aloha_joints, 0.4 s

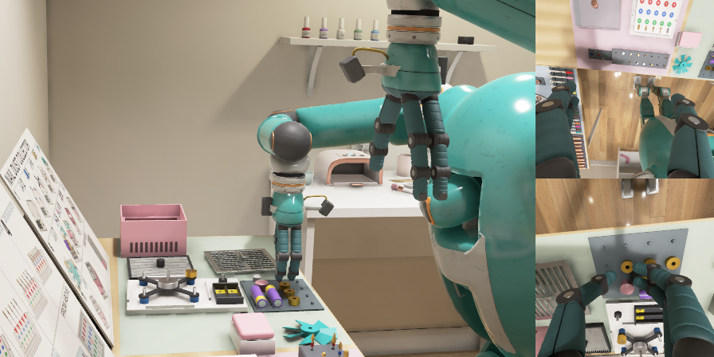R joints 79 61 -56 128 80 -96 -3, 384 -157 43, 1 -1 -100, 8 100 -1, 22, tips 0 -20 145, 12 18 146, -12 19 147. L joints 115 94 -56 114 -60 111 -35, 383 302 318, 0 0 -100, 0 -100 0, 126, tips 0 75 145, 12 -74 147, -12 -74 147. Torso joints 420. Base. Camera 746 1070 481, -25 -95 -21, -97 25 4
[2.006, 1.633, -0.979, 1.988, -1.053, 1.933, -0.612, 1.00, 0.000, 0.075, 0.145, 0.012, -0.074, 0.147, -0.012, -0.074, 0.147, 1.374, 1.064, -0.977, 2.237, 1.390, -1.683, -0.061, 0.17, 0.000, -0.020, 0.145, 0.012, 0.018, 0.146, -0.012, 0.019, 0.147, 0.420, 0.000, 0.000, 0.000]

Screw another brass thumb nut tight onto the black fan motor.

[2.005, 1.633, -0.979, 1.988, -1.053, 1.933, -0.612, 1.00, 0.000, 0.075, 0.145, 0.012, -0.074, 0.147, -0.012, -0.074, 0.147, 1.366, 1.062, -0.986, 2.242, 1.376, -1.675, -0.099, 0.17, 0.000, -0.020, 0.145, 0.012, 0.019, 0.146, -0.012, 0.020, 0.147, 0.420, 0.000, 0.000, 0.000]
